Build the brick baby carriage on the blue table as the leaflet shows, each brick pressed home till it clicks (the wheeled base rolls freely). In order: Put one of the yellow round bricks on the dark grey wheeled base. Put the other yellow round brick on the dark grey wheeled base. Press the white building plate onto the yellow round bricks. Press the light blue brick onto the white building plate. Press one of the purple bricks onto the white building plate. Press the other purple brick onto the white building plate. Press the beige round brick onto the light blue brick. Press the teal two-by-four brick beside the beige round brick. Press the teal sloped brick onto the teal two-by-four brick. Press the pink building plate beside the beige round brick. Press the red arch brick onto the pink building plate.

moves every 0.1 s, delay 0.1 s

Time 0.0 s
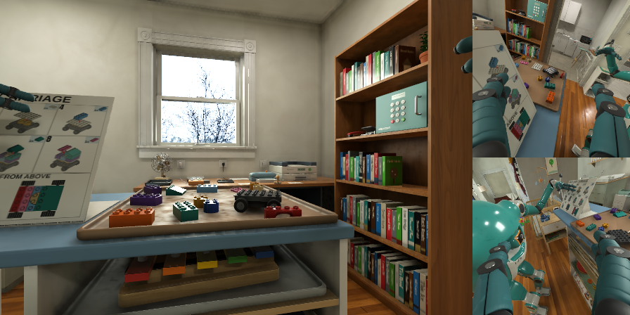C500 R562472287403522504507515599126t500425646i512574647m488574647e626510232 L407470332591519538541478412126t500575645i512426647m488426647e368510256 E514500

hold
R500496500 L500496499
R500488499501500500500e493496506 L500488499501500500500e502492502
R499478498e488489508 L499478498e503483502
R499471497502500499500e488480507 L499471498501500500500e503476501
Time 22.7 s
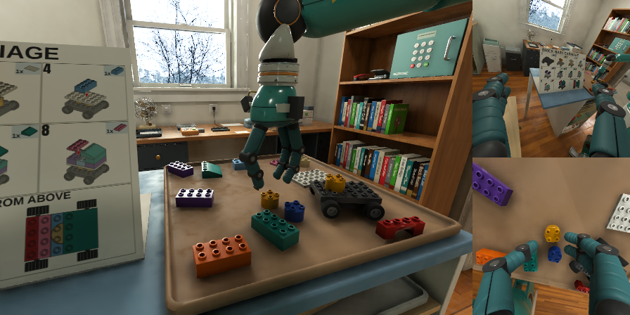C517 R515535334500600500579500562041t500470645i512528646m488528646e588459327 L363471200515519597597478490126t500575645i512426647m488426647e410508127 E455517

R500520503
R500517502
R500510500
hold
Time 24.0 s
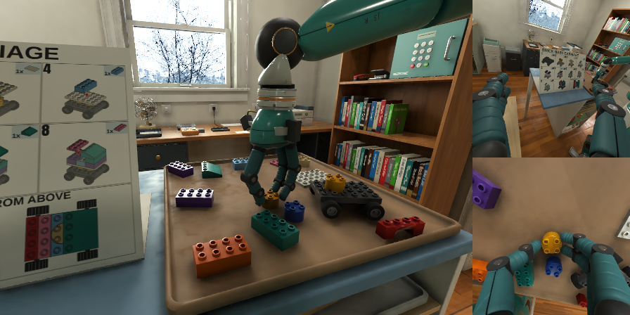C517 R515544335500600500578500563028t500476645i512521646m488521646e586462328 L363471200515519597597478490126t500575645i512426647m488426647e410508127 E455517

Rt500498500i500496500m500501500
Rt500506498i500495498m500495498
Rt500515495i500490496m500489496
Rt500517494i500490496m500488496
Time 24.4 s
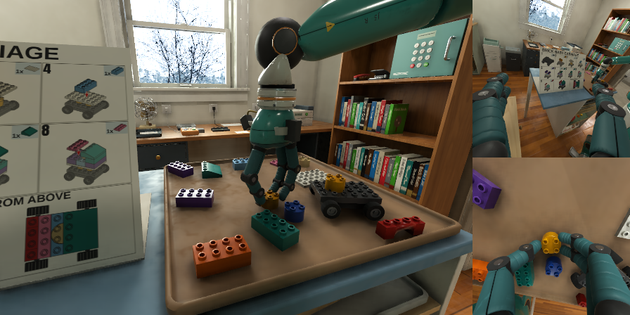C517 R515544335500600500578500563025t500477645i512518646m488519646e586462328 L363471200515519597597478490126t500575645i512426647m488426647e410508127 E455517

Rt500514495m500490497
Rt500514495i500490497m500489497
hold
hold
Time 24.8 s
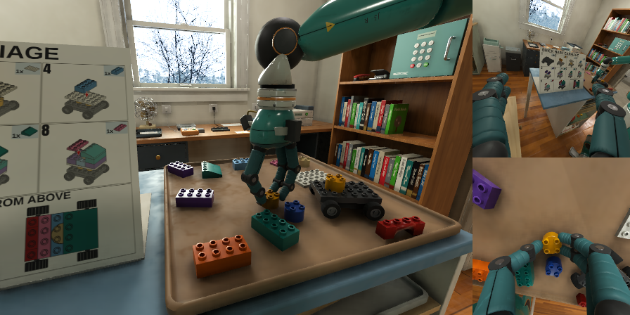C517 R515544335500600500578500563023t500478644i512518646m488519646e586462328 L363471200515519597597478490126t500575645i512426647m488426647e410508127 E455517

R503489500500498500500
R507478500500496500500
R514476500500490500500
R522480499501485500500t500515495i500488496m500487496
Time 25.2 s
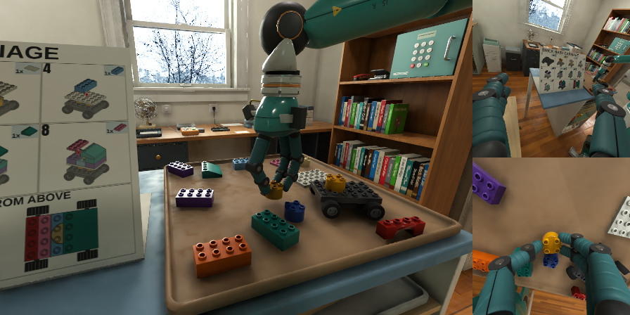C517 R517538335500600500575500566023t500478644i512518646m488519646e588460327 L363471200515519597597478490126t500575645i512426647m488426647e410508127 E455517

R526483499501482500500
R527485500500482500500t500516495
R527486500500482500500t500517494i500488496m500487495
R527487500500482500500m500486495
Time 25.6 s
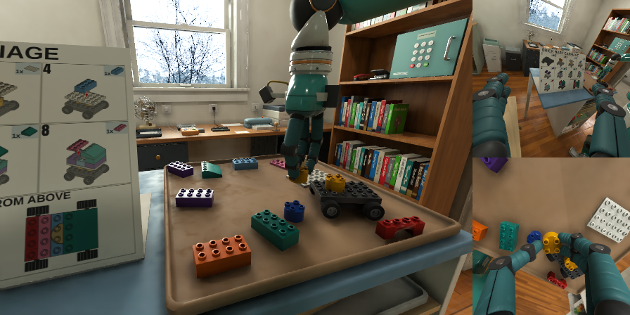C517 R528531335499600501556500583023t500479645i512518646m488519646e598454320 L363471200515519597597478490126t500575645i512426647m488426647e410508127 E455517

R528491500500482500500t500517493i500487495
R530496500501482500500t500518493
R531500500501482500500i500486495m500485495
R530501500500482500500
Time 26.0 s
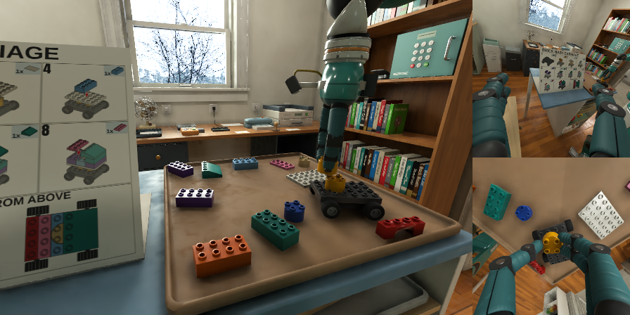C517 R541528335499600501531499595023t500479645i512518646m488519646e607447311 L363471200515519597597478490126t500575645i512426647m488426647e410508127 E455517

R528501500500484499500t500519492m500485494
R524501500500486500500i500485495m500484494
R514501500500491500500t500520492
hold
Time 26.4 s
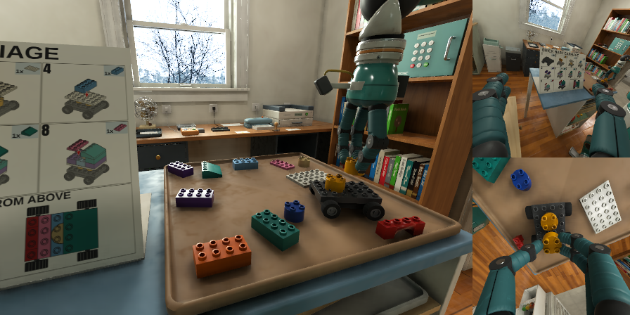C517 R552528335498600501510500600023t500479645i512518646m488519646e613443302 L363471200515519597597478490126t500575645i512426647m488426647e410508127 E455517

hold
hold
R500506500
R499511499501501500500
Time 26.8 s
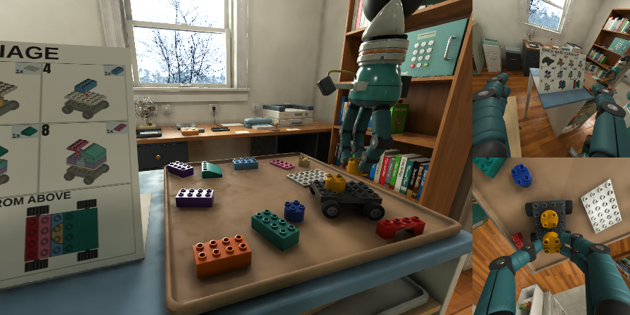C517 R552528335499600501508500600023t500479645i512518646m488519646e614442301 L363471200515519597597478490126t500575645i512426647m488426647e410508127 E455517

R499513499
R499511499
R499507500
hold
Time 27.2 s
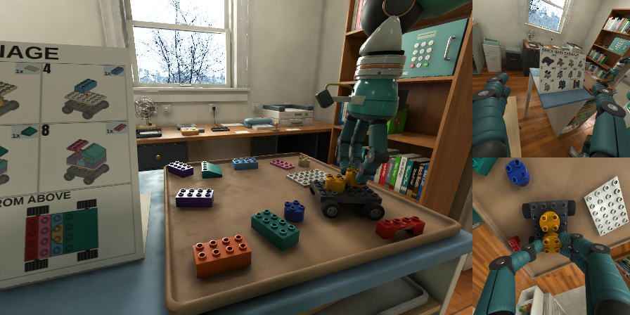C517 R552533335499600501509499600023t500479645i512518646m488519646e613443302 L363471200515519597597478490126t500575645i512426647m488426647e410508127 E455517

hold
hold
R500501499500500499500
R500502499500499499500
R500503499
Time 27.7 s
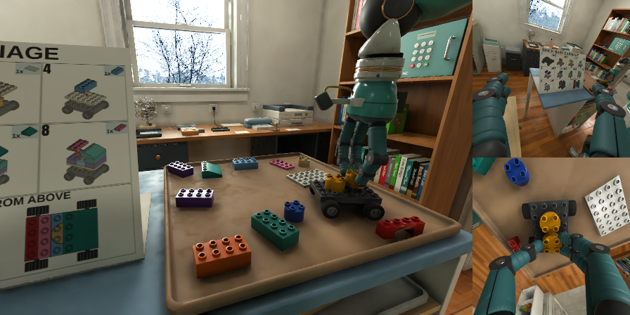C517 R552534334500600501509499600023t500479645i512518646m488519646e613443303 L363471200515519597597478490126t500575645i512426647m488426647e410508127 E455517

R500504500
R500505500
R500506500
R500507500501500500500
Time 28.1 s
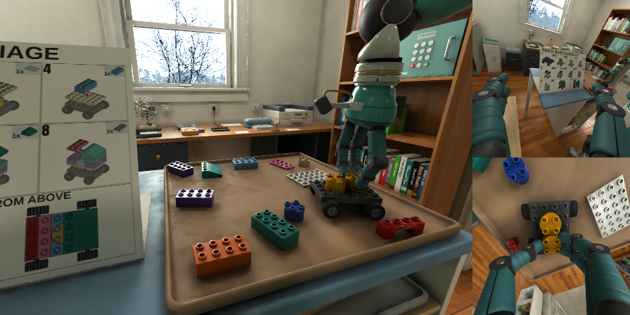C517 R552535334500600502508499600022t500479645i512518646m488519646e612444304 L363471200515519597597478490126t500575645i512426647m488426647e410508127 E455517

R500508500
R500509500501500500500
R501510500
hold
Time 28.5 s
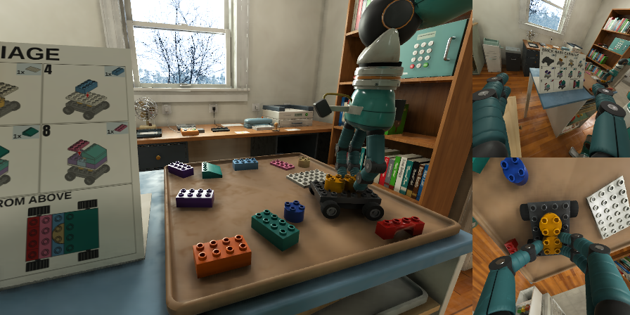C517 R551536335499600504508497600022t500479644i512518646m488519646e612444304 L363471200515519597597478490126t500575645i512426647m488426647e410508127 E455517

hold
hold
hold
hold
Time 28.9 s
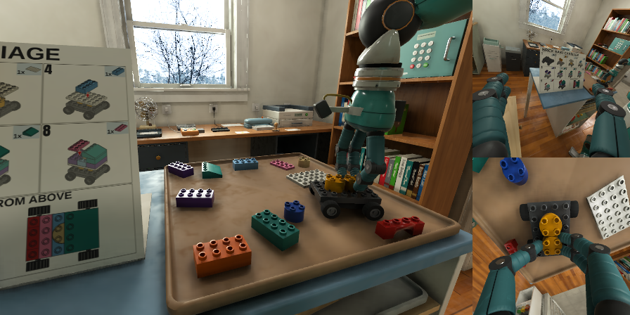C517 R552537335499600504508496600022t500479644i512518646m488519646e612444304 L363471200515519597597478490126t500575645i512426647m488426647e410508127 E455517

R501504500
R500500500500500499500t500515494i500488496m500488496
R500500500t500505499i500496499m500496499
Rt500499500i500501500m500501500
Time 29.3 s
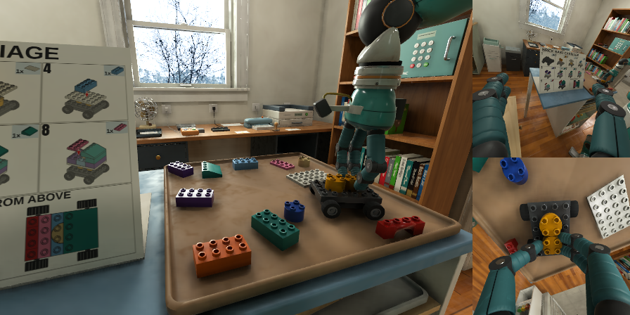C517 R551536334500600504508496600023t500479644i512518646m488519646e612444304 L363471200515519597597478490126t500575645i512426647m488426647e410508127 E455517

Rt500498500i500502500m500502500
Rt500497500i500503500m500503500
Rt500497500i500503500m500503500
hold
Ri500504500m500503500
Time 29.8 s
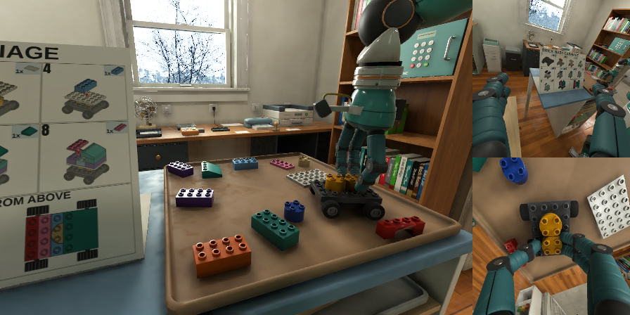C517 R552536334500600504508496600031t500475645i512522646m488523646e612444304 L363470200515519597597478490126t500575645i512426647m488426647e410508127 E455517

Rt500499500i500504500
Rt500498500m500502500
R500499500t500498501
R500493500
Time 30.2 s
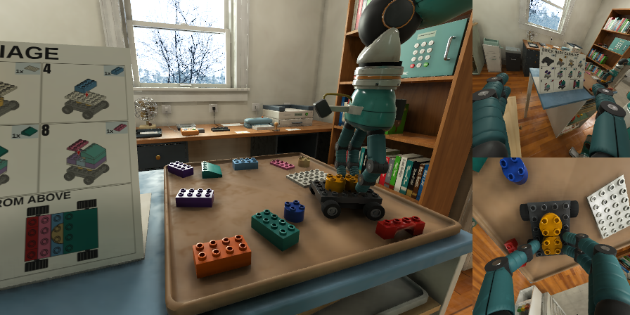C517 R552536334500600504508496600035t500473645i512526647m488526646e612444304 L363470200515519597597478490126t500575645i512426647m488426647e410508127 E455517

R500486500e505500494
R500484499
R500486499
R500491500
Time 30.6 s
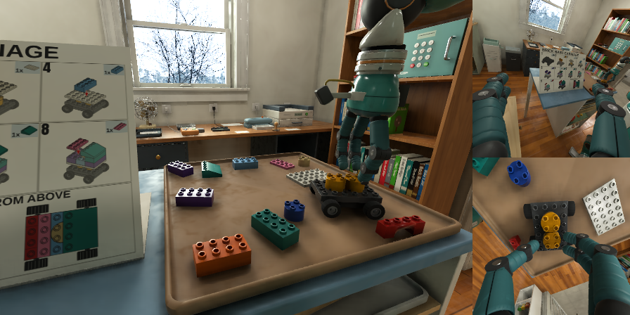C517 R551531334500600504508496600037t500472646i512526647m488526646e613443302 L363470200515519597597478490126t500575645i512426647m488426647e410508127 E455517

Rm500501500
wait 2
Rt500498501i500503501m500503501
Rt500486504i500514504m500514504
Rt500469504i500526503m500530504
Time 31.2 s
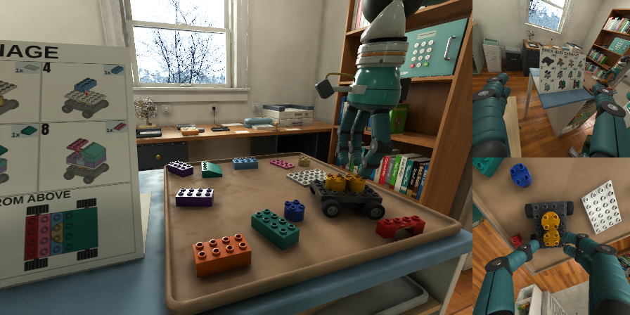C517 R551529334500600504508496600038t500472646i512527647m488527646e614443301 L363470200515519597597478490126t500575645i512426647m488426647e410508127 E455517

Rt500463500i500538499m500535500
Rt500467496i500534497m500532497
Rt500482496i500522496m500521496
Rt500491497
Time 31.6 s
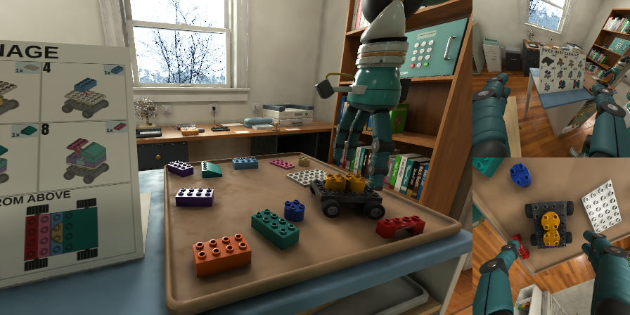C517 R551529334500600504508496600113t500434648i512564649m488564649e614443301 L363470200515519597597478490126t500575645i512426647m488426647e410508127 E455517

hold
hold
R497497513500494500500t500508500i500492500m500492500
R494494526500488500500t500512500i500487500m500488500
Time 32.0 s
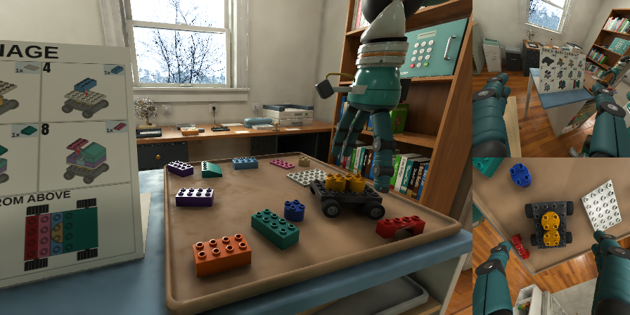C517 R551529334500600504508496600126t500425646i512573646m488574647e614443301 L363470200515519597597478490126t500575645i512426647m488426647e410508127 E455517

R491496536499484500500t500512500i500488500m500489500
R490498541499483500500t500508499i500489499m500490499
R489500543499482500500t500506500i500488500m500490500
R490503541499481500500t500505500i500488500m500490500
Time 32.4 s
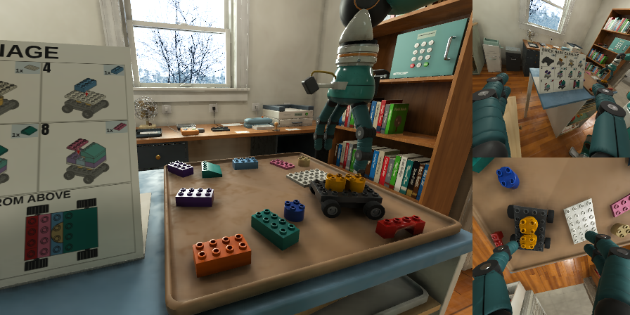C517 R548527348499600502487498599103t500439646i512558647m488560647e609447309 L363470200515519597597478490126t500575645i512426647m488426647e410508127 E455517

R492515534500482500500t500506500i500487498m500489500
R494526526500485499500t500507500i500488493m500489498
R496529515500491499500t500508500i500488489m500489494
R498526505t500509500i500495493m500488488
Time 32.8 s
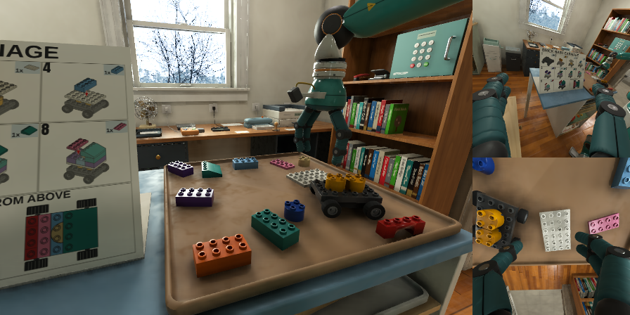C517 R545533363499600500462500593081t500446646i512542644m488547647e601453318 L363470200515519597597478490126t500575645i512426647m488426647e410508127 E455517

R500515500t500509496i500497494m500495493
R501505500t500509493m500497494
Rt500509489i500499498
R500500500t500505493
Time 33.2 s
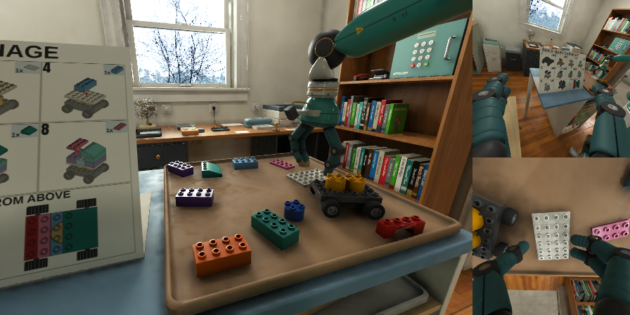C517 R544540364500600500460500591060t500458642i512535635m488536637e599456320 L363470200515519597597478490126t500575645i512426647m488426647e410508127 E455517

Rt500503495
Rt500500503i500498500m500498499
Rt500498502i500501500m500500499
Rt500500499i500500501
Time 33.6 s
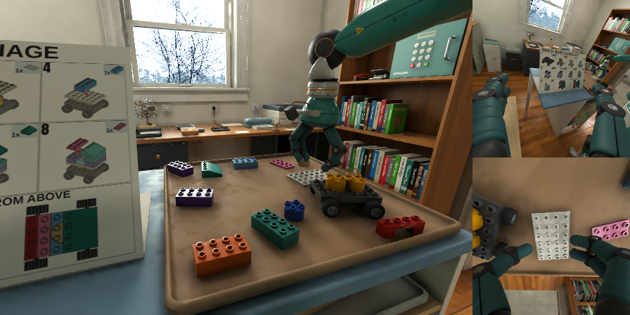C517 R544540364500600500460500592054t500464635i512534634m488535635e599456320 L363470200515519597597478490126t500575645i512426647m488426647e410508127 E455517

Rt500501496i500501500m500501500
hold
hold
R500506502498499499500
R500513504496498498500
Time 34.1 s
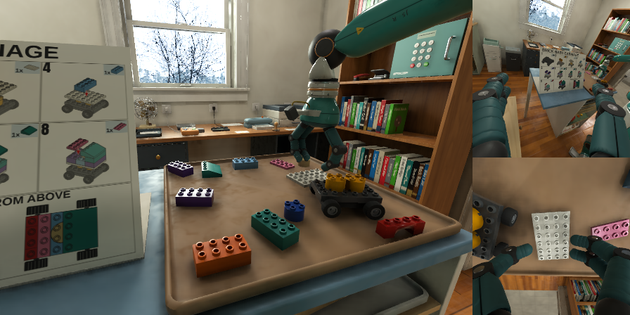C517 R544540364500600500460500592054t500464633i512535634m488535634e599456320 L363470200515519597597478490126t500575645i512426647m488426647e410508127 E455517

R499515503
R499512502
R500510500500500500500
R501509500
